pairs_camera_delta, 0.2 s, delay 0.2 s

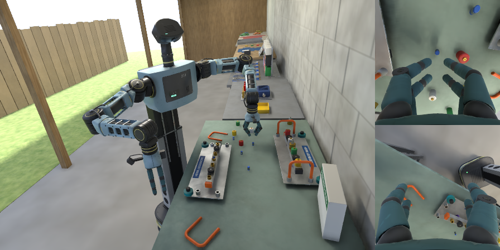R -121 217 931, 13 90 43, -26 -38 89, 112, tips 18 -65 131, 19 65 131, -19 65 131, -19 -65 131. L 389 45 1412, 12 90 42, -99 7 13, 21, tips 19 19 131, 19 -19 131, -19 -19 131, -19 18 131. Base. Camera 1607, -12 -90 -43

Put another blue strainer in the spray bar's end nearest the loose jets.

R: position x=+0 y=+0 z=+0 thumb thumb_x=+0 thumb_y=+1 thumb_z=+0 index index_x=+0 index_y=-1 index_z=+0 middle middle_x=+0 middle_y=+0 middle_z=+0 ring ring_x=+0 ring_y=+0 ring_z=+0 | L: position x=+1 y=+6 z=+2 rotation rx=+0.1 ry=-0.1 rz=+0.0 thumb thumb_x=+0 thumb_y=+0 thumb_z=+0 index index_x=+0 index_y=-1 index_z=+0 middle middle_x=+0 middle_y=-1 middle_z=+0 ring ring_x=+0 ring_y=+1 ring_z=+0 | base forward=+0 left=+0 turn_left=+0.0
